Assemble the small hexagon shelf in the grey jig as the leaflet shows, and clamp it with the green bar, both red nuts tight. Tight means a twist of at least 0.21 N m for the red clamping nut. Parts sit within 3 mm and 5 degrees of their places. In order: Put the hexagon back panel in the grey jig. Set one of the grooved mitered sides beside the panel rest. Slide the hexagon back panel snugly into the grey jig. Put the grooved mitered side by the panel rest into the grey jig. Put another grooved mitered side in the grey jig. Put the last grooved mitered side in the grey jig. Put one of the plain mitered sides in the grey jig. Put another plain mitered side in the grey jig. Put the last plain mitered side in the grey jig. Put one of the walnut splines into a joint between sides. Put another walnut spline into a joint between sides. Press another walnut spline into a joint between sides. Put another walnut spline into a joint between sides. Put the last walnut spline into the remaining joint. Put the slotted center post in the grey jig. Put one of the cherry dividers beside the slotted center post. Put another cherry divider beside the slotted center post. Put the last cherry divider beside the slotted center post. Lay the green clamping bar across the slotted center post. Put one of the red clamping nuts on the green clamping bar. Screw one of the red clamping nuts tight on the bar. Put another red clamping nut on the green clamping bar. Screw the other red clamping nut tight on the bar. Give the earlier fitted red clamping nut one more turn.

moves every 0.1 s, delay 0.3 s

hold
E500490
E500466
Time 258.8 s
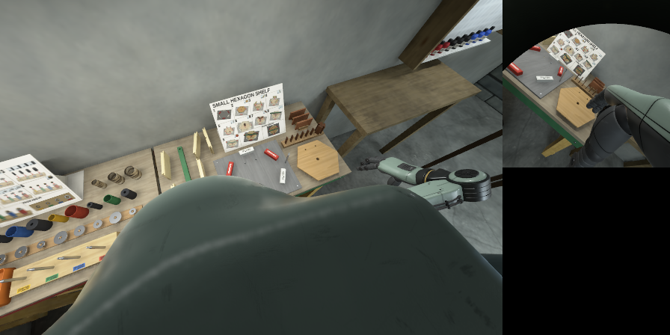C565 R628665315500600500455500589115t519487648i527625649m505626650r484626645e567632268 E473565

E500438
E500420
E500423
E500447
hold
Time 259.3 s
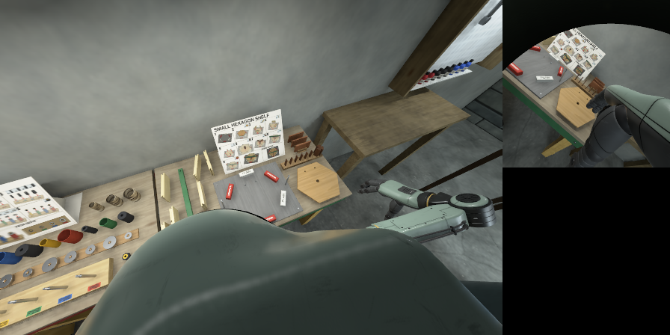C555 R628667312500600500455500589115t519487648i527625649m505626650r484626645e567634266 E473555

hold
hold
hold
hold
hold
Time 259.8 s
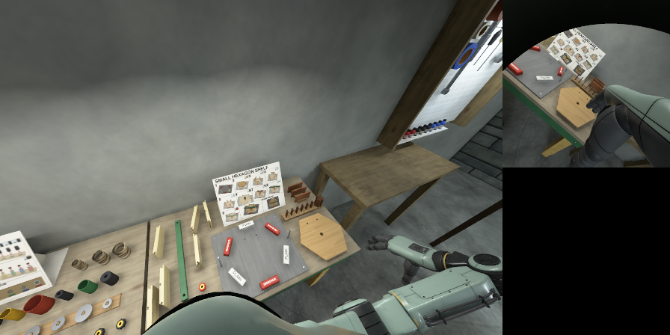C542 R628671309500600500455500589115t519487648i527625649m505626650r484626645e567638263 E473542

R498500503
R495499509
R488499521
R481498533
R474498543500499500500
R469498548
R465498548
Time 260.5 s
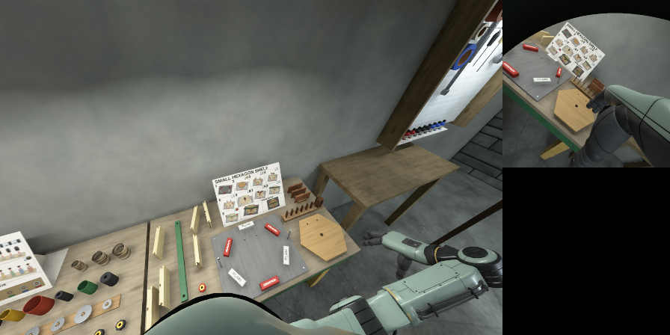C542 R625670316500600500455500589115t519487648i527625649m505626650r484626645e566639265 E473542

R463497545
R461497544501499500500
R459497543
R458497541
R456498539
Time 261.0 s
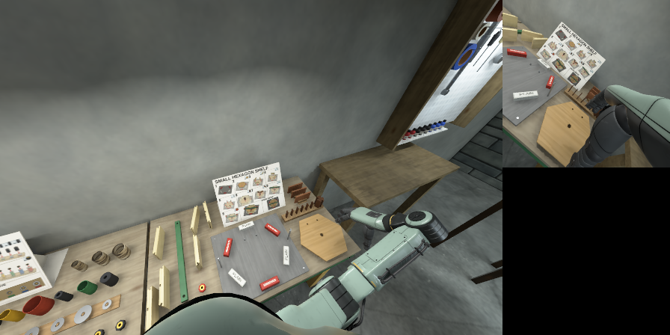C542 R606669342500600500454501589115t519487648i527625649m505626650r484626645e557643276 E473542

R454498536500499501500
R453497534
R451497532501499500500
R449498530
R448497528
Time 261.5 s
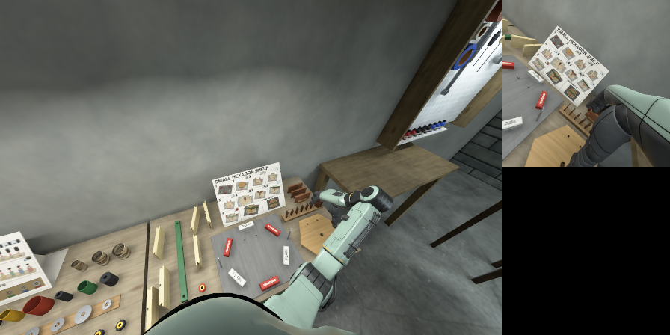C542 R579667366500600499453501588115t519487648i527625649m505626650r484626645e542647288 E473542

R447498526500499501500
R447497524
R446497521501499500500
R444498518
R443498516
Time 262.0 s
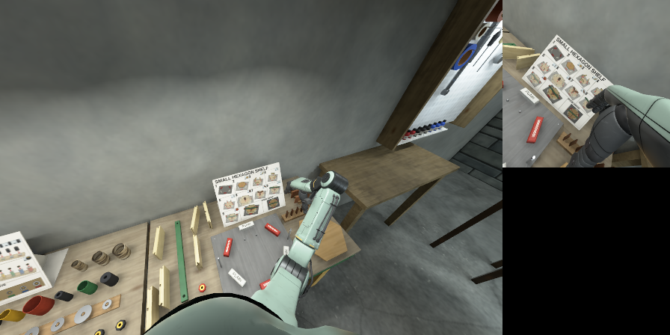C542 R550666381500600499452501587115t519487648i527625649m505626650r484626645e529650294 E473542

R443497513501499501500
R443497511
R442497508
R441497506500499500500
R441498503
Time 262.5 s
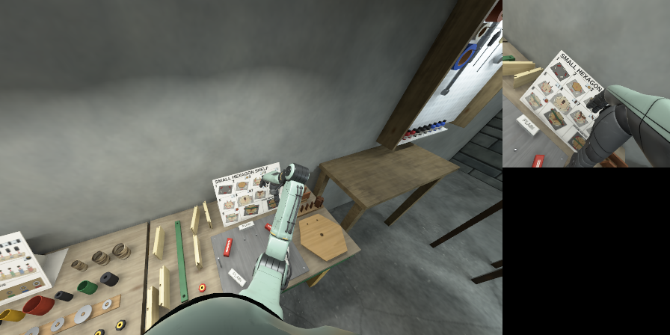C542 R522665389501600500450500587115t519487648i527625649m505626650r484626645e517652296 E473542

R441498500500499501500
R442497498
R442497496
R442497493
R442498490500499500500
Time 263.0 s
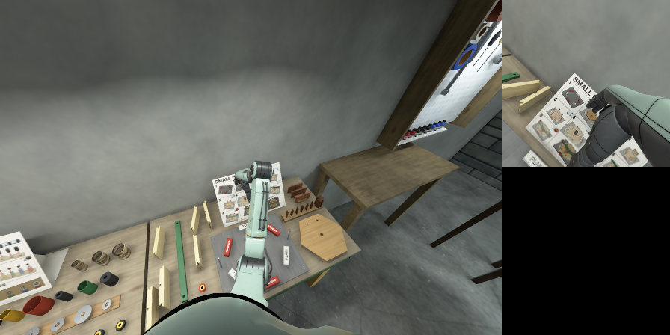C542 R486663391500600500449500586115t519487648i527625649m505626650r484626645e500654297 E473542

R443498487
R443497485
R444497483500499501500
R445497480
R446498477
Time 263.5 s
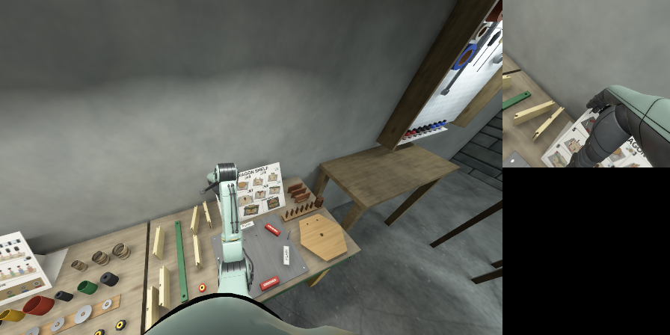C542 R457662386501600500449501586115t519487648i527625649m505626650r484626645e489655295 E473542

R448498476500499500500
R454497477
R462497480500499501500
R476499486
R489500493
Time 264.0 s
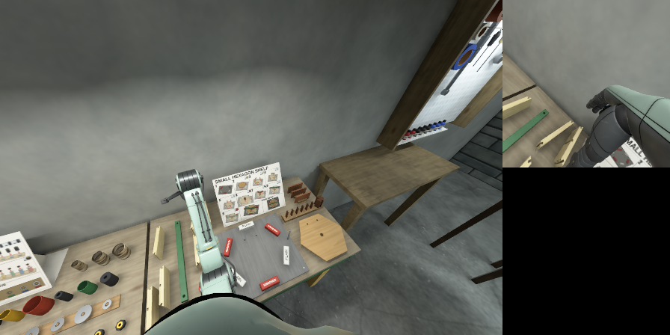C542 R427661374501600500448501585115t519487648i527625649m505626650r484626645e476656290 E473542

R496500497
hold
hold
B499500500
B492500500
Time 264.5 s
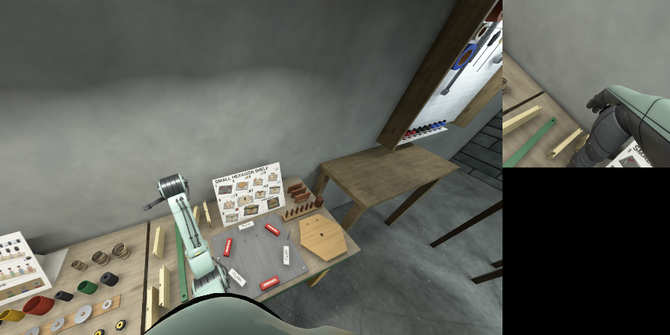C542 R417660369500600500447500585115t519487648i527625649m505626650r484626645e471656287 E473542

B482500500
R502498498 B477500500
B482500500
B492500499
B499500496
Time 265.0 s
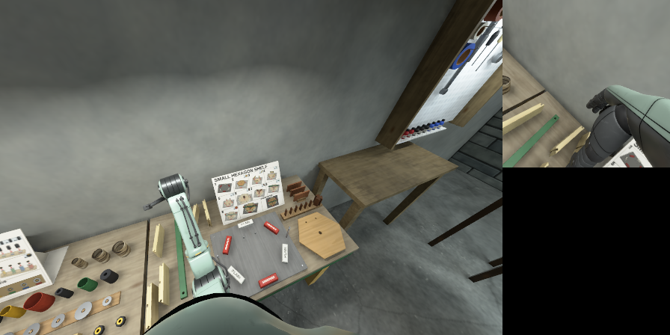C542 R417661368500600499447501585115t519487648i527625649m505626650r484626645e471656287 E473542

B501500492
B501500487
B500500482
B500500478
B500500473
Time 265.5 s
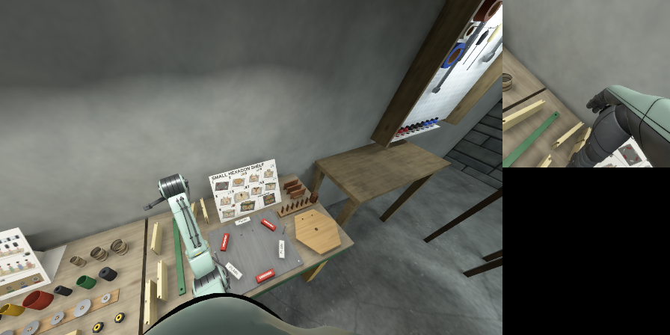C542 R417661368500600499447501585115t519487648i527625649m505626650r484626645e472656286 E473542

B500500469
R500502503 B500500465
R501500501 B500500461
B500500457
B500500453
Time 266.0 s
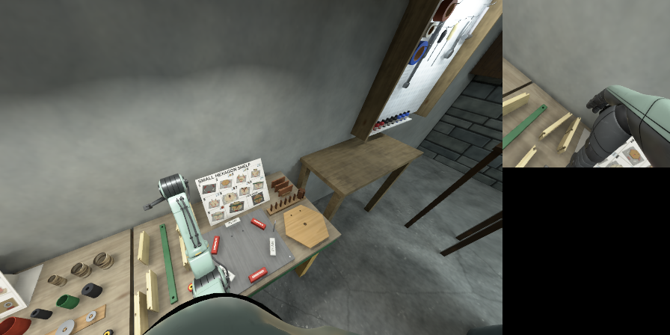C542 R417661369500600500447500585115t519487648i527625649m505626650r484626645e470656287 E473542

B500500450
B500500447
B500500444
B500500442
B500500439
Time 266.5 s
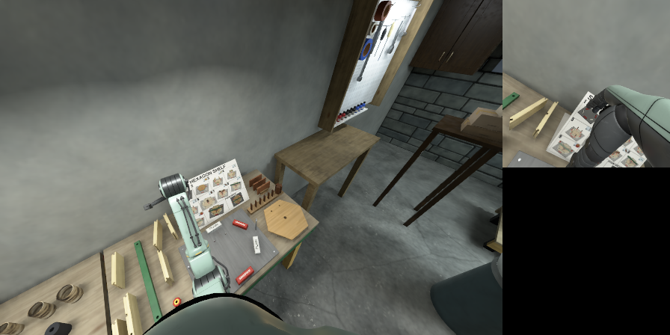C542 R417660369500600500447500585115t519487648i527625649m505626650r484626645e471656287 E473542

R501500500 B500500437
B500500435
B500500434
B500500432
B500500431
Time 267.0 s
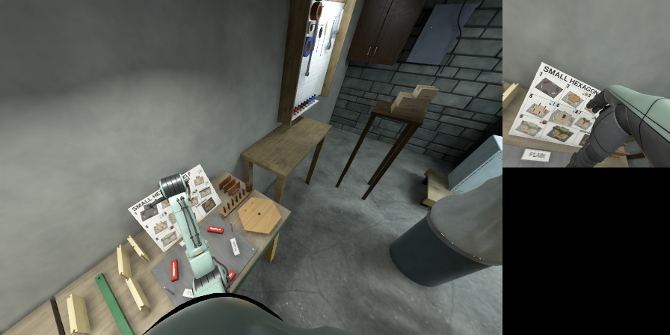C542 R417660369500600500447500585115t519487648i527625649m505626650r484626645e469656287 E473542

R501499500 B500500431
B500500431
B500500431
B500500431
B500500431
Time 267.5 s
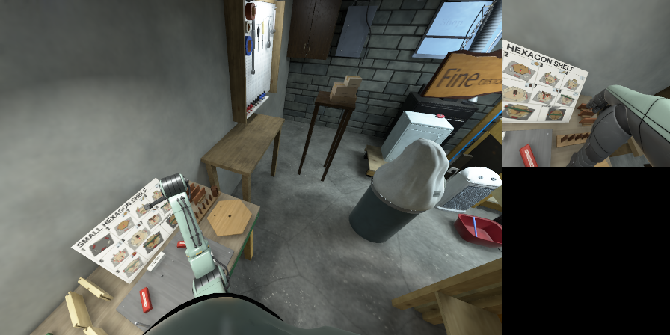C542 R418660369500600500447500585115t519487648i527625649m505626650r484626645e471656288 E473542

B500500432
B500500434
B500500436
B500500438
B500500440
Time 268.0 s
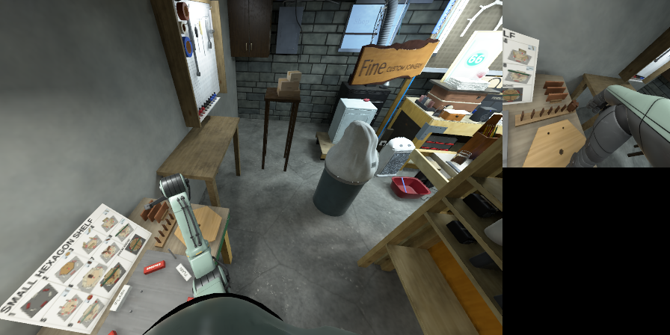C542 R418660369500600500447500585115t519487648i527625649m505626650r484626645e469656287 E473542

B500500442
B500500445
R499500499 B500500448
B500500452
B500500455
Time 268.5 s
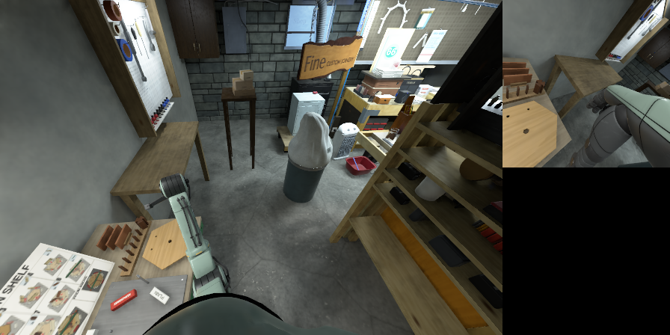C542 R418660369500600500447500585115t519487648i527625649m505626650r484626645e471656288 E473542

B500500458
B500500462
B500500467
B500500471
B500500475
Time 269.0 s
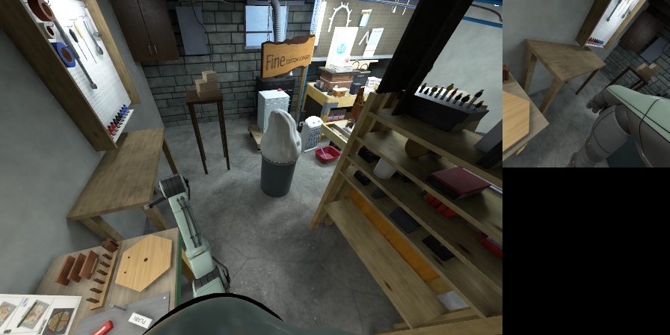C542 R417660369500600500447500585115t519487648i527625649m505626650r484626645e471656287 E473542

B500500480
R499500499 B500500484
B500500489
B500500494
hold
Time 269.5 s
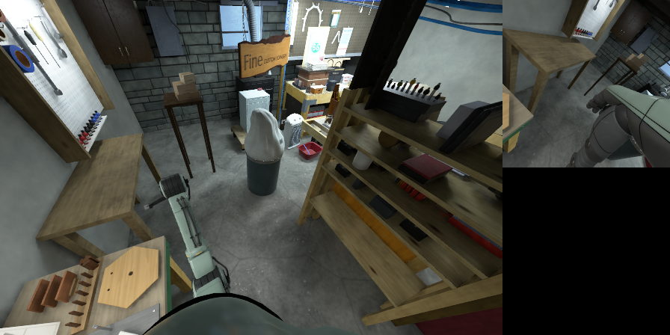C542 R417660369500600500447500585115t519487648i527625649m505626650r484626645e471656287 E473542

hold
hold
E507500
E525500
E551500
E579500
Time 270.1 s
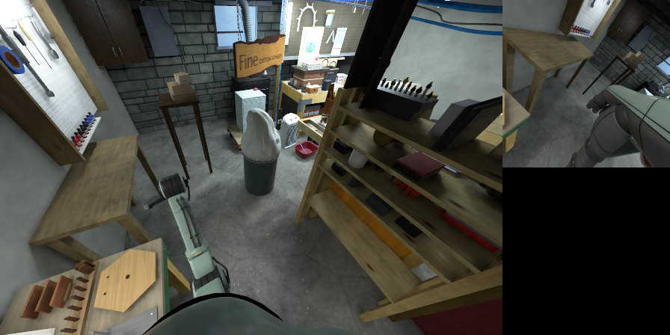C542 R417660369500600500447500585115t519487648i527625649m505626650r484626645e471656287 E473542

E605500
E628500
E646500
E659500
E666500
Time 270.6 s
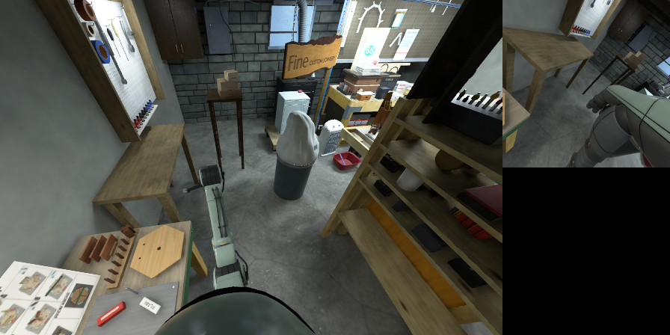C542 R473660390500600500482500598115t519487648i527625649m505626650r484626645e493656295 E494542

E667500
E662500
E650500
E632500
E610500
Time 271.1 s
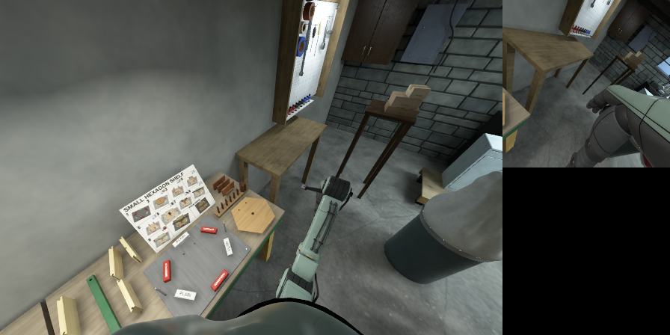C542 R594660363500600500557500582115t519487648i527625649m505626650r484626645e540656282 E540542

R500500499 E584500
R500500500 E555500
hold
hold
hold
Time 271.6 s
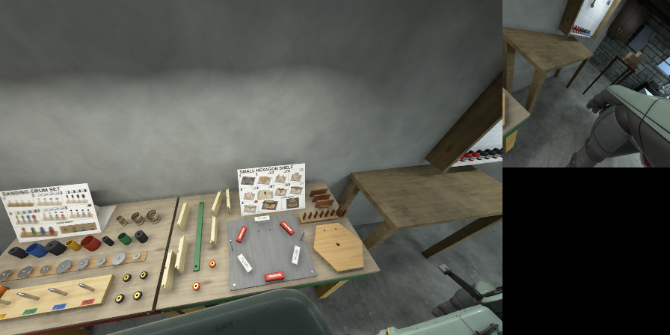C542 R658660266500600500598500522115t519487648i527625649m505626650r484626645e564656243 E582542

hold
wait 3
Rm500499500
Ri498500500m500482499r500490501
Ri495500500m500452485r500456495
Ri493500499m502435458r502427464
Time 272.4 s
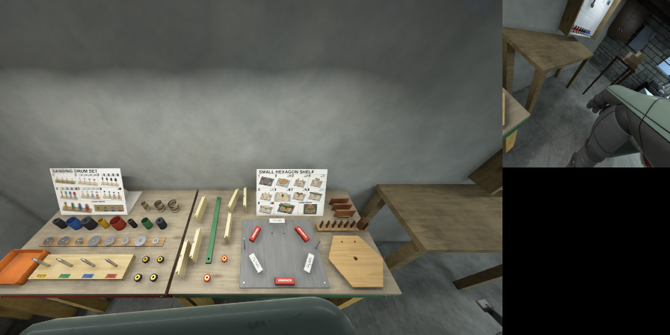C542 R660660256500600500599500515115t519487648i527625649m505626650r484626645e564656239 E586542

Rm503448444r503437441
Rm503475457r503468446
Rr501493471
Rm500499494r500498491
Rr500501494
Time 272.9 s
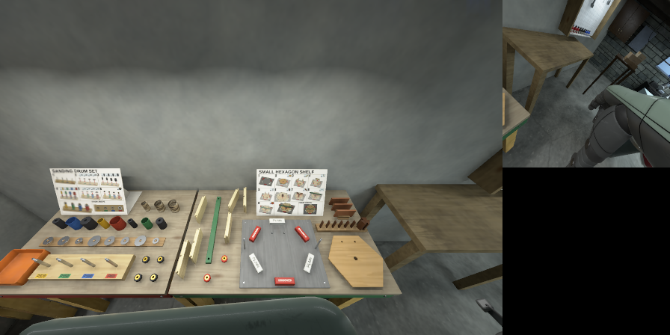C542 R660660256500600500599500515083t520487647i520625648m508553596r486548592e564656239 E586542

Rr500501496
R498501503
R495504509500499501500r500500499
R489509520500497503500
R483515530499495504500
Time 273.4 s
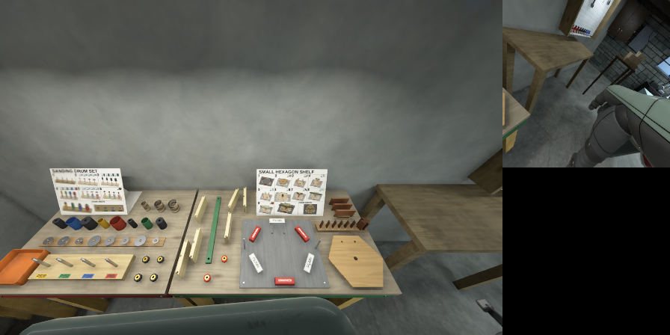C542 R660660256500600500599500515083t520487647i520625648m508552590r486548580e564656239 E586542

R479522539499494504500
R476527544499493505500
R475530546499493506500
R475531546499493506500
R475532546498493505500
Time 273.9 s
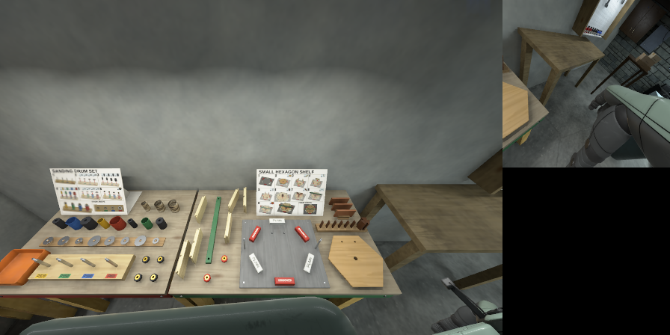C542 R652669271494600499597506523083t520487647i520625648m508552590r486548580e559658243 E586542

R475532546498493505500
R474531546499493505500
R475531546499493505500
R475532546499493505500
R476531544499493505500
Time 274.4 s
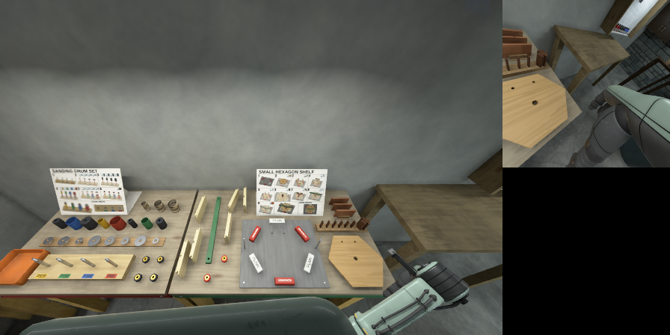C542 R637686297484598493592518535083t520487647i520625648m508552590r486548580e551661251 E586542

R478530540498494505500
R482527534499495504500t500501501i500499501
R488522522500496502500
R494516511
R498508504
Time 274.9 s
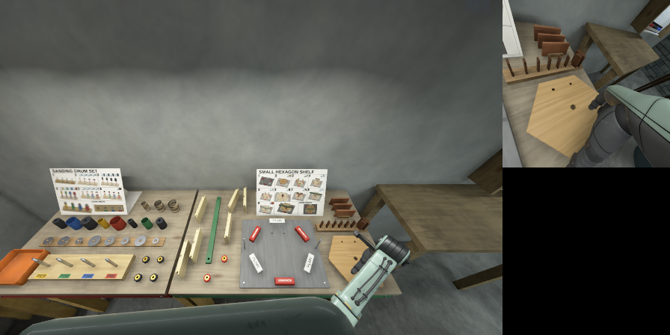C542 R624704321475596485584529546083t520487647i520625648m508552590r486548580e548660259 E586542

R500503501501500500500
R500502500
hold
hold
hold
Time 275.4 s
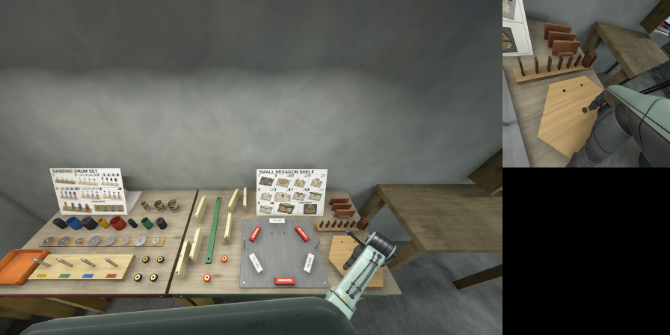C542 R621710326474595485583530548081t520488648i520624649m508552590r486548580e548660261 E586542

hold
hold
hold
R501500499
hold
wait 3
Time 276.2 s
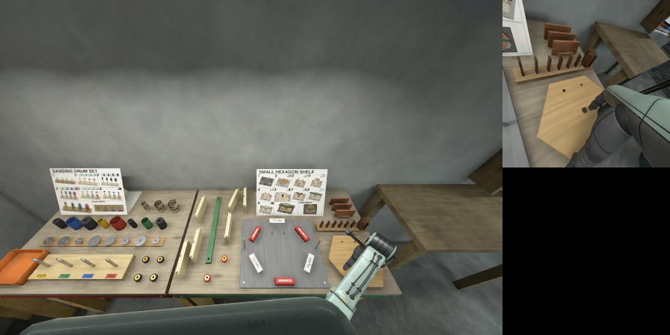C542 R621710325474596485583530548081t520488648i520624649m508552590r486548580e548660261 E586542

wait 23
R497510500
R495521500
R496522500
R499517501
R500513501
R500510500
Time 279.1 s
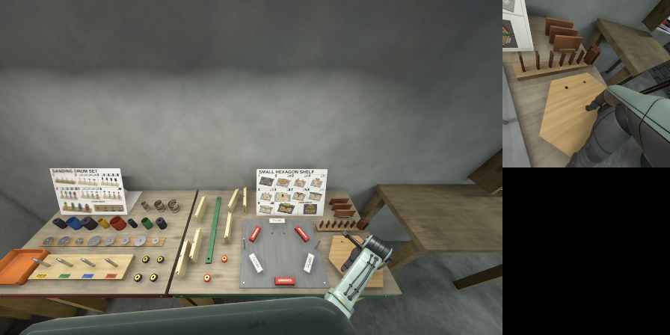C542 R620717325474595485583530548081t520488648i520624649m508552590r486548580e546660260 E586542

R499510499
R499509499i500497501
R498508499501500498500
R498509499502500496500
R497509498503500495500
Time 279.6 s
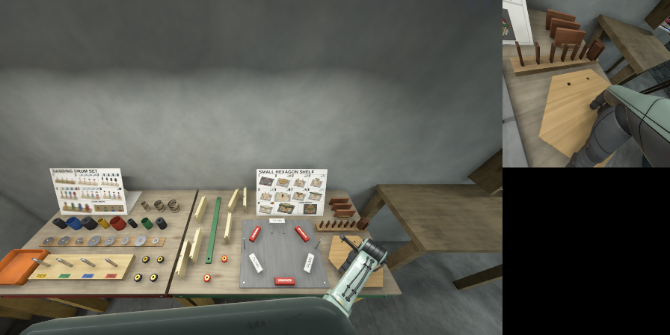C542 R620722326475596485583529548082t520488648i519625648m508552590r486548580e546661260 E586542

R497509498503500494500i501498501
R497509498503500494500
R497509498503500494500
R497509498503500494500
R496509498503500495500
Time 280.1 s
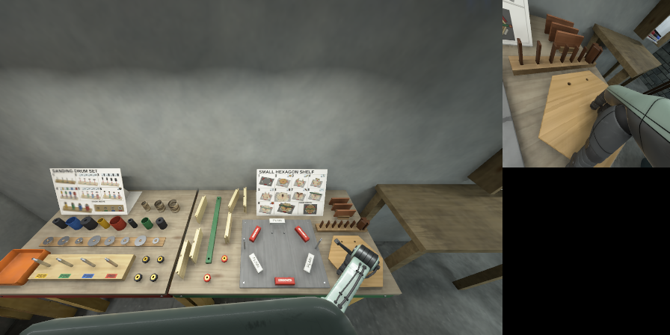C542 R620725326487599492586515549081t520488648i519624649m508552590r486548580e539664255 E586542

R496509498503500495500
R496509498503500495500i501499500
hold
Ri501500500
R498502498i500504499
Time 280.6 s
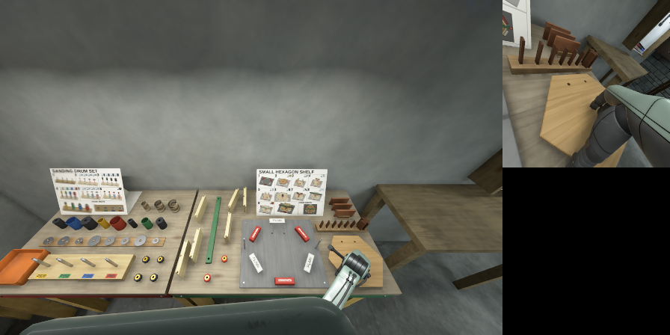C542 R620728326499600500587501550080t520488648i519623649m508552590r486548580e533666250 E586542

R498499498t500507502i500499500
R499499499t500516504i500489503m500500497r500500497
Rt500524504i500479504m500499496r500500496
Rt500526504i500475504
Rm500500496r500500496
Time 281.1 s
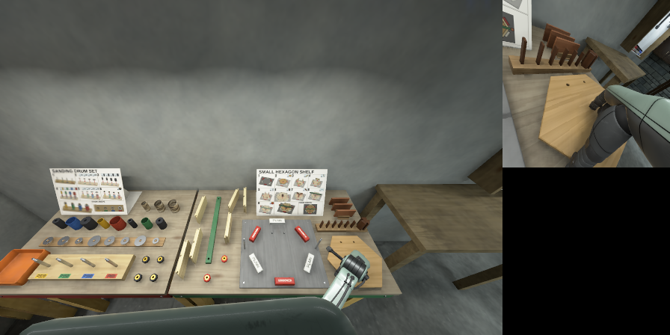C542 R619727325499600500587500550077t520490649i520621650m508552589r486548579e531667248 E586542

Rm500500496
Rm500500496r500500497
Rm500500496r500501497
hold
Rm500500496r500501497
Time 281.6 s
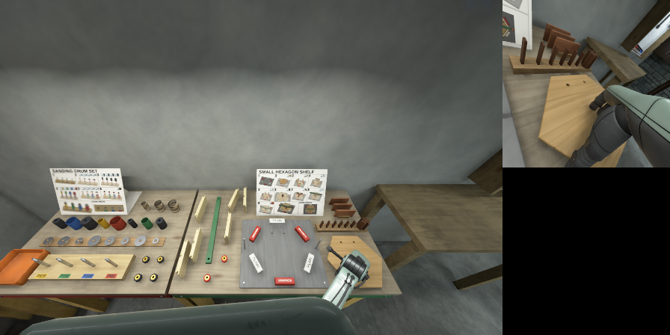C542 R619727325499600500587501550075t520492649i520620650m508552583r486548573e531667249 E586542

hold
R501500499m500501497r500501497
R500497500
R500493500
R500481501m500501499r500502499
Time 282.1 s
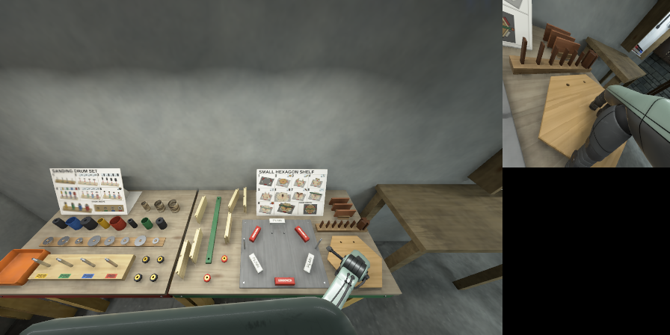C542 R619727325499600500587501550075t520492649i520620650m508552578r486550569e531667249 E586542

R500470500500500499500
R500461500
R499456500
R494454502
R487457503
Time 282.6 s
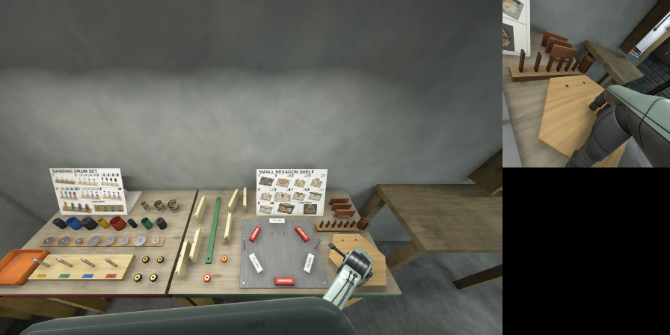C542 R619718325500600500587501550076t520492649i520620650m508554576r486552567e531667248 E586542

R473464504
R460472506
R451483507
R447493508
R446498508
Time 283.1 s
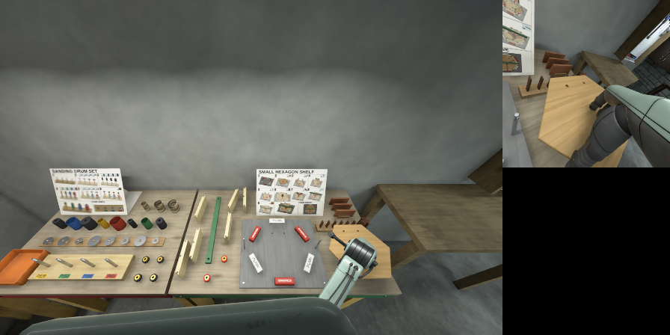C542 R610696326500600500587500550076t520492649i520620650m508554576r486552567e530667249 E586542

R447500508
R447500508
R446500508
R446500508
R447500509
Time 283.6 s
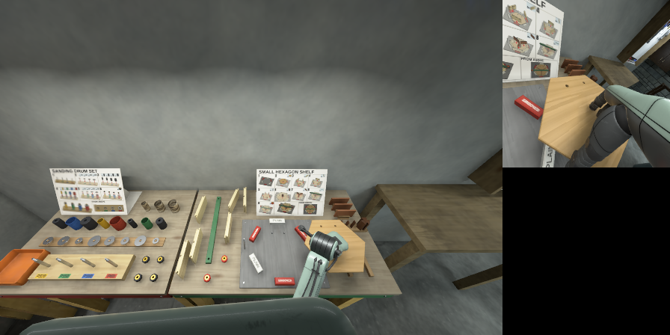C542 R581693330500600499587500549076t520492649i520620650m508554576r486552567e520669243 E586542

R447500509
R446502508
R446506508t499524503i501475504
R448513507
R455524507
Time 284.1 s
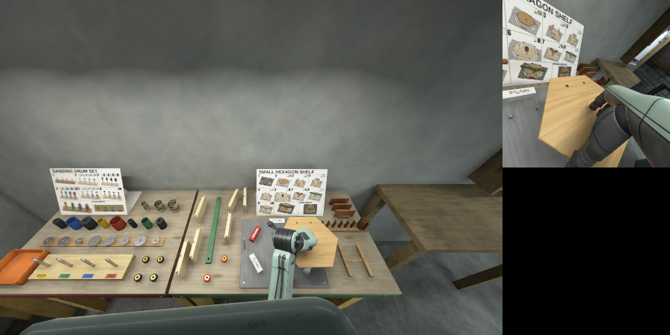C542 R549693336501600500587500549076t520492649i520620650m508554576r486552567e514669238 E586542

R464534506
R477540503
R489542501
R496539500
R499533500t501525504
